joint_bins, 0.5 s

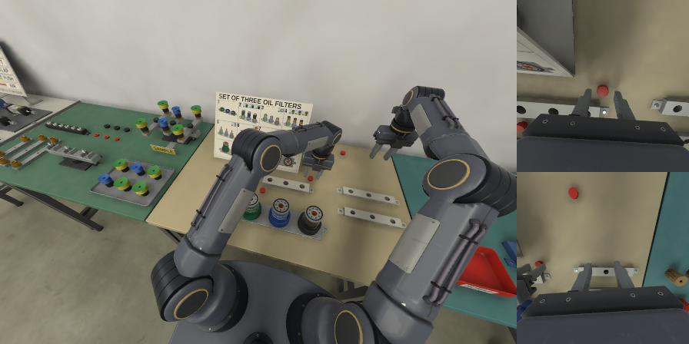R joints 3 47 0 41 -20 90 -9, 623 -313 152, 0 0 -100, 9 -100 0, 41. L joints -32 66 -2 52 -16 73 37, 561 -87 37, 0 0 -100, 0 -100 0, 42. Torso joints 462. Base. Camera 48 18 622, 62 16 -77, 25 -97 0

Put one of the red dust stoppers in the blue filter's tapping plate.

128 128 128 128 128 128 128 95 129 131 127 130 128 123 128 29 128 128 128 128
